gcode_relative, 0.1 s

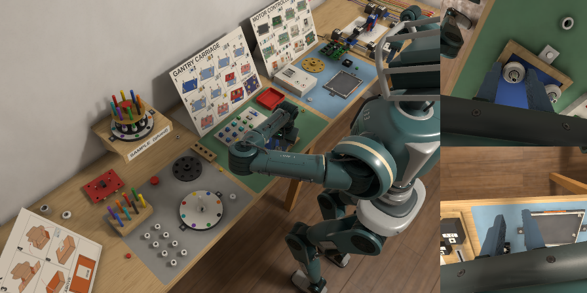R 258 -561 1004, 0 1 -100, -17 99 1, 25. L 363 92 883, 1 1 -100, 94 33 1, 35. Base. Camera -35 861 1946, 42 -46 -78, -74 -68 0

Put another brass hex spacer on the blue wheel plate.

T2 G91 G1 X0.0 Y2.7 Z14.4
